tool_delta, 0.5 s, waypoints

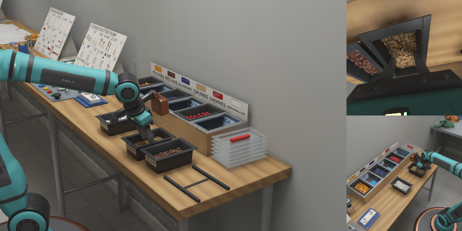R -97 723 1540, 28 94 19, -56 0 83, 48. Camera 782, 0 38 92, 100 1 0

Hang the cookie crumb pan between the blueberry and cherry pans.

R501500502500500500516
